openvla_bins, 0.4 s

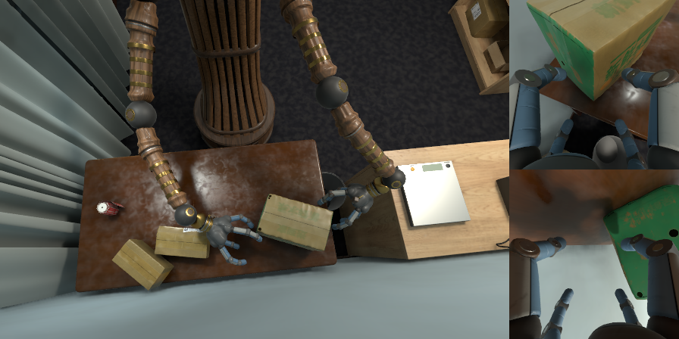R -33 303 1111, 79 47 39, 58 -39 -71, 140, tips 0 -81 179, 78 0 179, 0 79 179, -78 0 179. L 341 183 1173, -68 52 51, -73 -55 -41, 139, tips 0 80 179, 79 0 179, 0 -79 179, -79 0 179. Camera 1267, 0 -28 -96

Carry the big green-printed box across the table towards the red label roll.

128 130 136 128 128 128 182 128 128 128 131 128 128 128 129 128 125 128 128 127 129 127 129 128 130 182 128 128 128 128 128 128 128 128 128 128 128 128
